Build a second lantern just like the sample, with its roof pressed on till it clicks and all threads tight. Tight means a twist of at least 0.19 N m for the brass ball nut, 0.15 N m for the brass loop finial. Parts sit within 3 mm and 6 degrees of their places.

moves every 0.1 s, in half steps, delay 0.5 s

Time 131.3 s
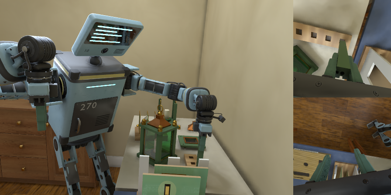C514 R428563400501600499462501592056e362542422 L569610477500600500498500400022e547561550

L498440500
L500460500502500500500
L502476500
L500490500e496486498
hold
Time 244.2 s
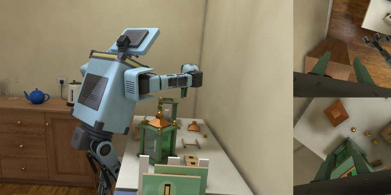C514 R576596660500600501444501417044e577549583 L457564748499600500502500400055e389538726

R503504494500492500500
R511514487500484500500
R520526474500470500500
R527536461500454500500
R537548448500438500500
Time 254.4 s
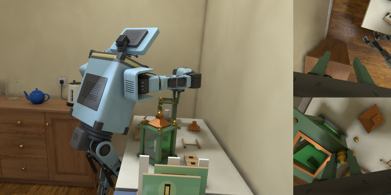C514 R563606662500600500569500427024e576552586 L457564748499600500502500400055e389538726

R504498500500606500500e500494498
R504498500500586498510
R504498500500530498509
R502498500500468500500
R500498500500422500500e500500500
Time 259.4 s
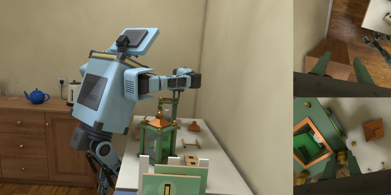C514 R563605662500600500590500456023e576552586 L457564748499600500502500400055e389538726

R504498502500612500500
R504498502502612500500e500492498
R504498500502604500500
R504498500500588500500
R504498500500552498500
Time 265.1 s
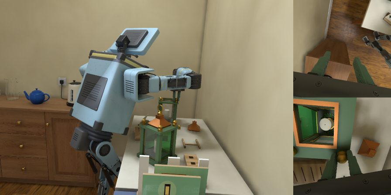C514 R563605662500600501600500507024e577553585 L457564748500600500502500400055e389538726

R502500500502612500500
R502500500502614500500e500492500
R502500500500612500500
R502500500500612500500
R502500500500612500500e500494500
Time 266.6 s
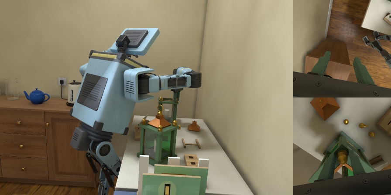C514 R563605662500600501454501411033e576551585 L457564748499600500502500400055e389538726

R498500500500378500500e500502502
R500500500500380500500
R500500500500382500500
R500500500500380498500
R500500500500380498500e500500502
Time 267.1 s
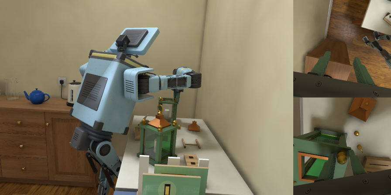C514 R563605662500600501559501419033e576552585 L457564748499600500502500400055e389537726

R500500500498380498500
R500500500498380500500
R500500500500380500500e500500500
R500500500500380500500
R500498500500380498500
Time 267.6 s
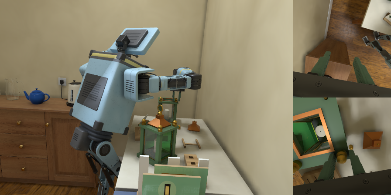C514 R563605662500600501599500517033e577553585 L457564748499600500502500400055e389538726

R500502500500382498500e500500500
R500500500500382500500
R500498500500380500500
R500500500500380500500e500502500
R500500500500380500500
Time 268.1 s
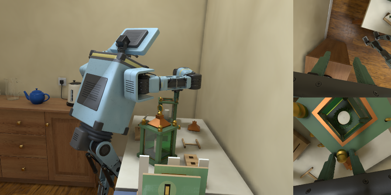C514 R563605662500600500528499596033e577554586 L457564748499600500502500400055e389538726

R500500500500382500500
R500502500500392500500e500500500
R500502500500408498500
R500500500500444498500
R500500500500480500500
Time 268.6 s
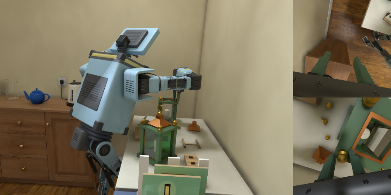C514 R563605662500600501426500567033e577554586 L457564748499600500502500400055e389538726

hold
R500500500
R500500500500506500467
R500500500500528500500
R500500500500554500500
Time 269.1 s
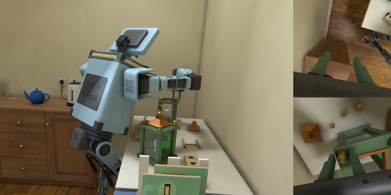C514 R563605662501600501400501508033e577554586 L457564748499600500502500400055e389538726

R502500500500582500500e500494500
R502500500500600500500
R502500500500608500500
R502500500502608500500e500498498
R502500500502610500500
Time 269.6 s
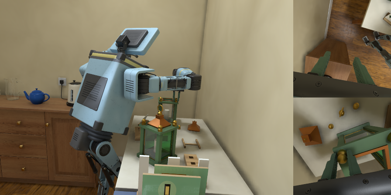C514 R563605662500600501404500528023e577555586 L457564748499600500502500400055e389538726

R502500500500610502500
R502500500500610502500e500496500
R502500500500610500500
R502500500500608500500
R502500500500608500500e500494500
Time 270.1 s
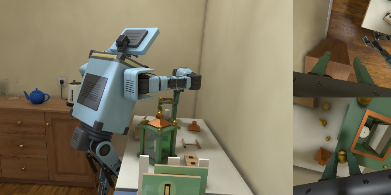C514 R563605662501600501469500595023e576554586 L457564748500600500502500400055e389537726

R502500500500610500500
R502500500500610500500
R502498500500610500500e500496500
R502498500500610500500
R502498500500610500500
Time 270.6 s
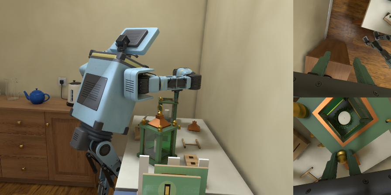C514 R563605662500600501556500583023e576554586 L457564748499600500502500400055e389538726

R502498500500610500500e500494498
R502498500502610500500
R502498500502608500500
R502498500500602500500e500494500
R502498500500592502500
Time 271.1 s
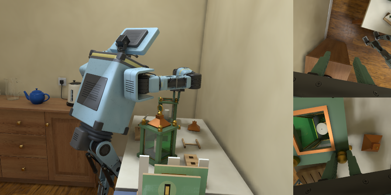C514 R563605662500600501599500485023e576553586 L457564748499600500502500400055e389538726

R502498500500578500500
R502498500502564500500
R502498500502558500500e500492498
R502498500500556500500
R502498500500556500500
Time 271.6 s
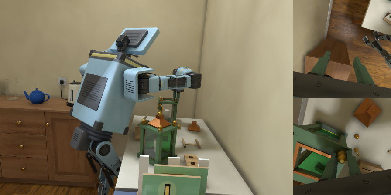C514 R563605662500600501545501411023e576552585 L457564748499600500502500400055e389538726

R502498500500554500500
R502498500500542500500
R500500500500488500500
R500500500500472500500
hold
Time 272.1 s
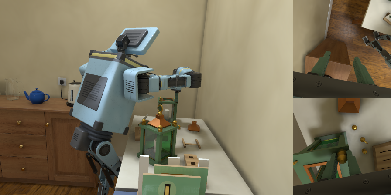C514 R563605662500600501496501400023e576551585 L457564748499600500502500400055e389537726

hold
hold
R500500500500518500500
R500500500500536500500
R500500500500530500500
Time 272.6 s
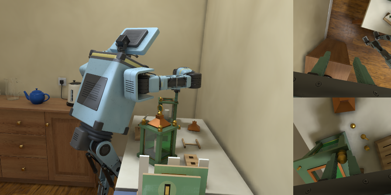C514 R563605662500600501486501401023e576552585 L457564748499600500502500400055e389538726

hold
hold
hold
hold
R500500500500502500513
hold
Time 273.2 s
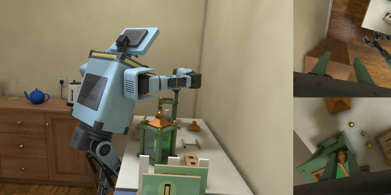C514 R563605662500600501470501405023e576552585 L457564748499600500502500400055e389538726

hold
hold
hold
hold
R500486500
R500470500500498500500e498480500
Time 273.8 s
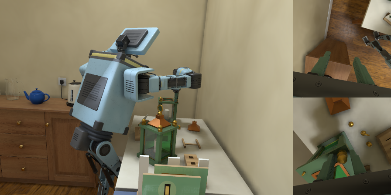C514 R563605662500600501470501405036e576552585 L457564748499600500502500400055e389538726

R498450500e498470498
R496440498500492500500e496468502
R489458489500470500500e500480496
R480480482500446500508
R476506474498430500500
R474514474500422500500
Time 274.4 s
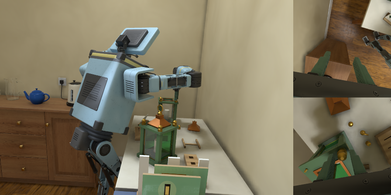C514 R563601662500600501470501405036e576550585 L457564748499600500502500400055e389537726

R472518474500420500500
R471518472500420500500e505508486
R473520472500422500500e505506484
R471518472500422500500
R471520472498420500500
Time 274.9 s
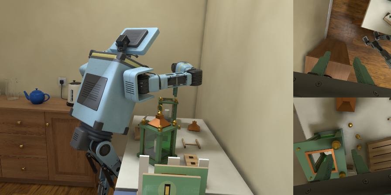C514 R558595657500600501520501402044e577547582 L457564748499600500502500400055e389538726

R471520472498420500500
R472518474500420500500
R472518474500420500500e503510490
R471520472500420500500e503506488
R471522472500422500500e503508488
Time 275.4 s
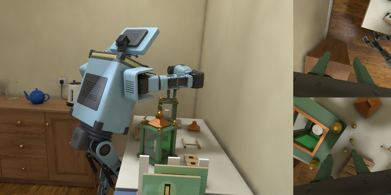C514 R551600650500600501576501435044e578550578 L457564748499600500502500400055e389537726

R471536472498420500500
R474554474498422500500
R476576476500430500500
R480594480500442500500
R485604485500460500500e498548498
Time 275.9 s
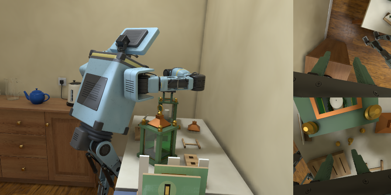C514 R543605643500600501600500504044e579553575 L457564748499600500502500400055e389538726

R489604493500476500500
R496588496500488500500
R498570498
R500548500
R500530500
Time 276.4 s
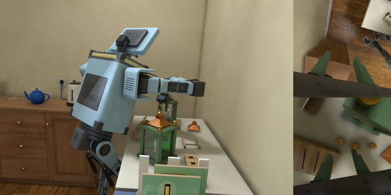C514 R537624637500600500578500563044e580562573 L457564748499600500502500400055e389538726

R500512500
R500504500
hold
hold
hold
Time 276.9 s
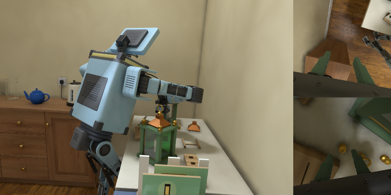C514 R536644636500600500573500569044e578574573 L457564748499600500502500400055e389538726

R500512500
R500526500
R500542500
R500550500
R500542500
R500526500e496506502
hold
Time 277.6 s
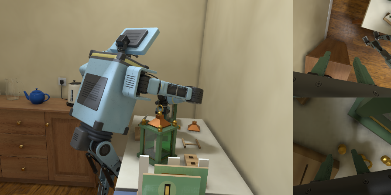C514 R536647636500600500573500568044e578576573 L457564748499600500502500400055e389538726

R500502500
hold
R500500500500500500460
R500500500500500500460
R500500500500500500460
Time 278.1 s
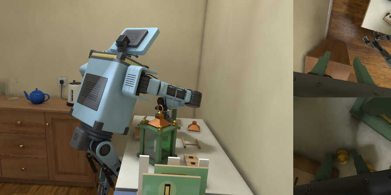C514 R537656636500600500573500568044e576580574 L457564748499600500502500400055e389537726

R500500500500500500473
hold
hold
hold
hold
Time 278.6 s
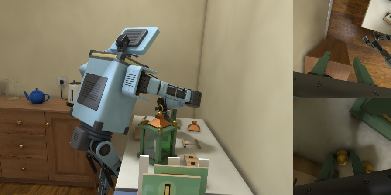C514 R537656636500600500573500568024e576579574 L457564748499600500502500400055e389537726

R500486500
R500470500
R500444500
R500422500
R500402500
R500394500498498500500e510442501
R503392506498494500500e508438503
R505392512500488500500e505440506
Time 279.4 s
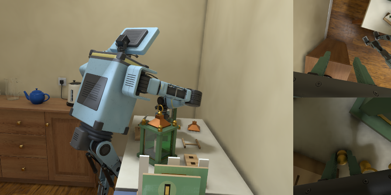C514 R536653636500600500573500568024e577578574 L457564748499600500502500400055e389537726

R512394523500478500500
R517400535498468500500
R525412554498452500500
R532426567500438500500
R539446577500428500500
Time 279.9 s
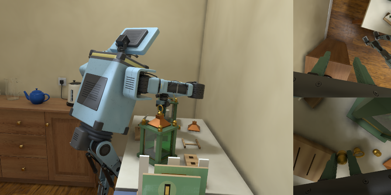C514 R537625637500600500571500571024e580562573 L457564748499600500502500400055e389537726

R541462581502424500500e483480552
R542472583502422500500
R542474583502422500500
R542476583502422498500
R542478583502422498500
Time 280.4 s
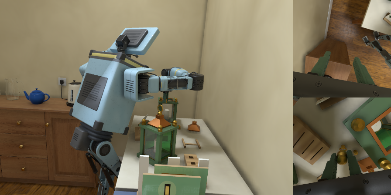C514 R543601650500600500535500594024e577551583 L457564748499600500502500400055e389537726

R541478581502422498500
R541480581502424498500e452482571
R537500573500432498500
R532524559502444498500
R521548536502464498500
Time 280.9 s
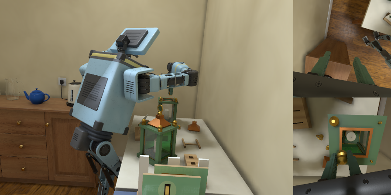C514 R554593672499600500464500593024e570549599 L457564748499600500502500400055e389538726

R512556519502484498500
R505548506500494500500
R502530502
R500512500
hold
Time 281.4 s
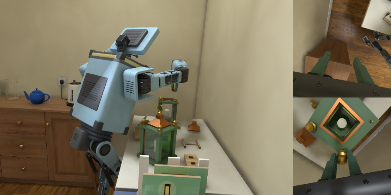C514 R563593690499600500417499556024e559549614 L457564748499600500502500400055e389537726

hold
hold
R502502500
R502506500
R502510500
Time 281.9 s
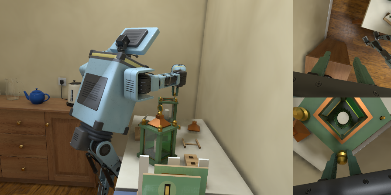C514 R564602692500600500415500552024e558553615 L457564748499600500502500400055e389537726

R500510500
R500510500
R500510500
R502510500
R500510500
hold
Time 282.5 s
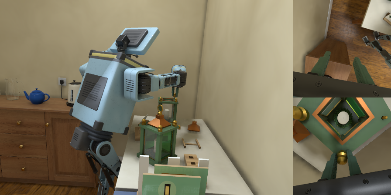C514 R564603692500600500415500552024e559554615 L457564748499600500502500400055e389537726

R502504500
hold
hold
R502502500500526498506
R502502500500556498500e502494498
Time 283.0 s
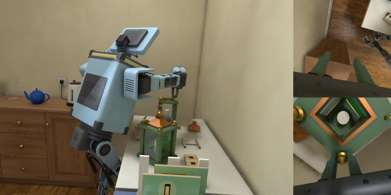C514 R564606692500600500415500552024e559555615 L457564748499600500502500400055e389537726

R502502500500586500500
R502500500500604500500
R502500500500614500500
R502500500500616500500e500496500
R502500500500616500500
R502500500500616500500
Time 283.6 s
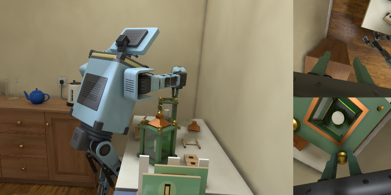C514 R564606692500600500440500580024e559555615 L457564748499600500502500400055e389538726

R502500500500616500500e500498500
R502500500500616500500
R502500500500616500500
R502500500500616500500e500498500
R502500498500616500500
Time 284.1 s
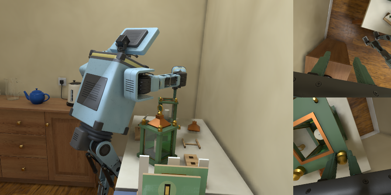C514 R564606692499600501541500591024e559555615 L457564748500600500502500400055e389538726

R502500498500616500500
R502500500500614500500e500498502
R502500500500616500500
R502500500500616500500
R502500500500616500500e500496500
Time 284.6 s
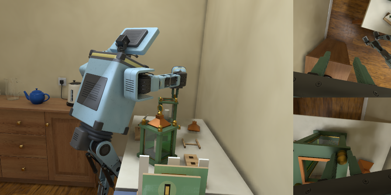C514 R564606692500600501598500518024e559555615 L457564748499600500502500400055e389537726

R502500500500616500500
R502500500500616500500
R502500500500616500500
R502500500500616500500e500496500
R502500500500616500500
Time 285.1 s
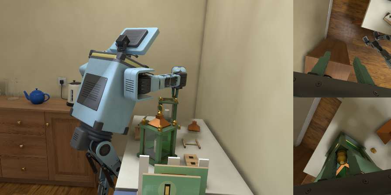C514 R564606692500600501554501416024e559555615 L457564748499600500502500400055e389538726

R502500500500614500500
R502500500500604500500e500496498
R502500500500586500510
R502498500500528500509
R500496500500466500500
